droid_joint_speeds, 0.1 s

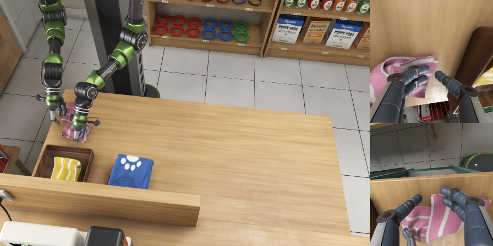R joints -19 -7 100 -15 -47 -158, 495 -102 22, 13 2 -99, -99 -6 -13, 37, tips 0 -27 146, 12 26 147, -12 28 147. L joints -22 6 83 -20 -39 -140, 584 23 23, 21 -20 -96, 98 8 20, 11, tips 0 15 145, 12 -13 146, -12 -14 146. Torso joints 673. Base. Camera 1303 588 1356, -55 -6 -83, -17 99 4

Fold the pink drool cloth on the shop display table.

[0.04, 0.02, -0.02, 0.04, 0.02, -0.06, 0.70, 0.000, 0.000, 0.000, 0.000, 0.000, 0.000, 0.000, 0.000, 0.000, 0.00, 0.00, 0.00, 0.00, 0.00, 0.00, 0.90, 0.000, 0.000, 0.000, 0.000, 0.000, 0.000, 0.000, 0.000, 0.000, 0.000, 0.000, 0.000, 0.00]
